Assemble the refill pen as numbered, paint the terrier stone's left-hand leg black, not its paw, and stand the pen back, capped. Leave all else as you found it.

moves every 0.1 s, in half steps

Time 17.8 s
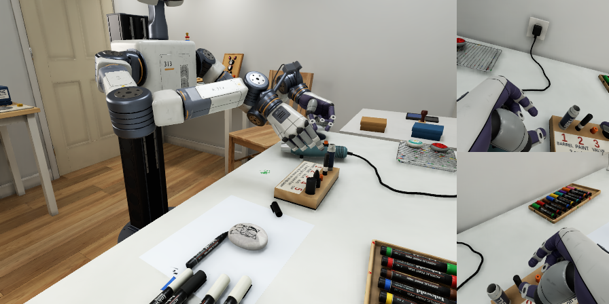C520 R557560422570571508511500401014t515526624i515567625m506543574r490540566l479539560e447535407 L571557458484564425402500521010t515471625i515435625m506456574r490459566l479461560e536571569

R534536506
R524524504t501505500i500496500
R516518502t500505500
R510510501t500505500i500496500
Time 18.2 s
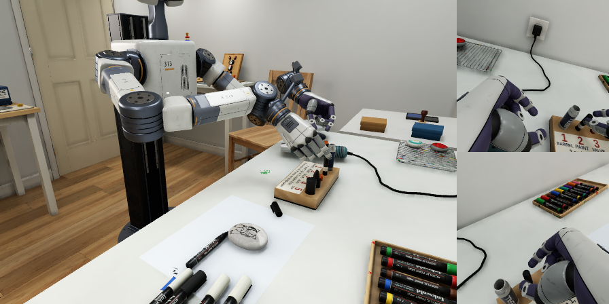C520 R562565422570571508511500401009t515530624i516564625m506543574r490540566l479539560e451538410 L571557458484564425402500521011t515472624i515435625m506456574r490459566l479461560e536571569

R506506500t500504500i500496500
Rt500504500i500496500
R500500500t500504500i500495500
Rt500504500i500495500
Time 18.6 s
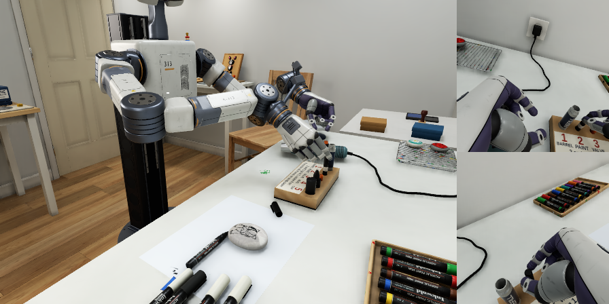C520 R563566422570571508511500401003t515534624i516560625m506543574r490540566l479539560e451538410 L570557458484564425402500521011t515472624i515435625m506456574r490459566l479461560e536571569

Rt500504500i501495500
Rt500504498i501496498m500500499
Rt501510496i502491496m500500497r500500497l500500498
Rt501514494i502487494l501500497
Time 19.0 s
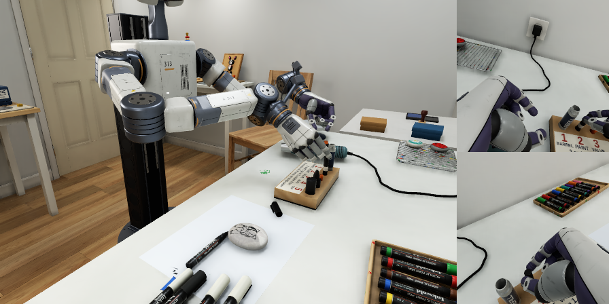C520 R563566423570571508511500401000t515535624i516558625m506544573r490540565l479539559e451538410 L571557458484564425402500521011t515472624i515435625m506456574r490459566l479461560e536571569

Rt501514495m500500497r500500497
Rt501513496m500500497r500500497l501501497
Ri502488496m500500497r500500497
Rm500500497r500500497l500500498
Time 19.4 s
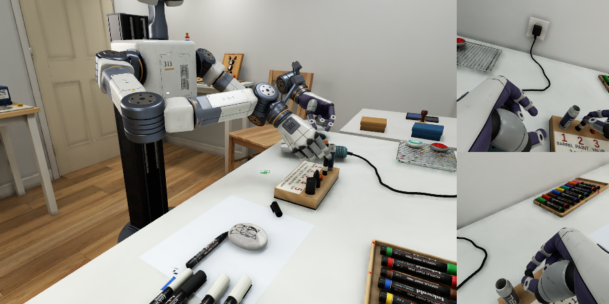C520 R563566423570571508511500401000t515536624i516558625m506544569r490540561l479540555e451538410 L571557458484564425402500521011t515472624i515435625m506456574r490459566l479461560e536571569

Rt502513496m500500497r500500497l500500498
hold
Rm500500497r500501497l500501498
hold
Rm500500497l500501498
